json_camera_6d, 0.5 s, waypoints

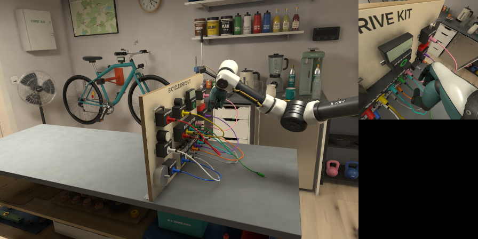R 131 -31 1157, -31 94 15, 10 -12 99, 11, tips 17 28 106, 17 66 108, 6 43 74, -10 40 66, -21 39 60. Base. Camera 560, -5 -96 -29
{"arm": {"position": [0.131, -0.031, 1.157], "rotation": [-0.944, -0.326, 0.058, 0.103, -0.123, 0.987], "gripper": 0.011, "thumb": [0.017, 0.028, 0.106], "index": [0.017, 0.066, 0.108], "middle": [0.006, 0.043, 0.074], "ring": [-0.010, 0.040, 0.066], "little": [-0.021, 0.039, 0.060]}, "base": [0.000, 0.000, 0.000]}

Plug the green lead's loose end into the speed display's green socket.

{"arm": {"position": [0.151, -0.037, 1.147], "rotation": [-0.896, -0.162, -0.413, -0.426, 0.055, 0.903], "gripper": 0.012, "thumb": [0.017, 0.028, 0.107], "index": [0.017, 0.066, 0.108], "middle": [0.006, 0.043, 0.074], "ring": [-0.010, 0.040, 0.066], "little": [-0.021, 0.039, 0.060]}, "base": [0.000, 0.000, 0.000]}
